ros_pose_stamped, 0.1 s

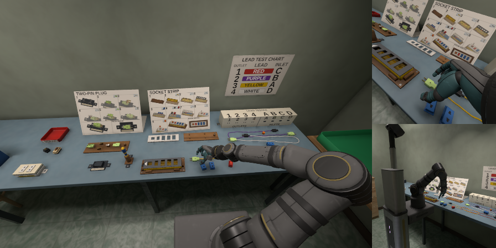R 437 51 86, -9 47 -88, 99 17 -1, 33, tips 13 8 105, 13 71 106, 5 37 63. Base. Camera 22 152 724, 73 -5 -68, -7 -100 0
pose: {position: {x: 0.4373, y: 0.0513, z: 0.0860}, orientation: {x: -0.624, y: -0.741, z: -0.156, w: 0.191}}
gripper: {position: 0.0332}
thumb: {thumb_x: 0.0128, thumb_y: 0.0078, thumb_z: 0.1049}
index: {index_x: 0.0126, index_y: 0.0705, index_z: 0.1055}
middle: {middle_x: 0.0053, middle_y: 0.0367, middle_z: 0.0628}
base: {forward: 0.0000, left: 0.0000, turn_left: 0.000}

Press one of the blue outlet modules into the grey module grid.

pose: {position: {x: 0.4334, y: 0.0085, z: 0.0666}, orientation: {x: -0.601, y: -0.742, z: -0.188, w: 0.230}}
gripper: {position: 0.0333}
index: {index_x: 0.0125, index_y: 0.0707, index_z: 0.1055}
middle: {middle_x: 0.0051, middle_y: 0.0367, middle_z: 0.0632}
base: {forward: -0.0001, left: 0.0002, turn_left: 0.000}
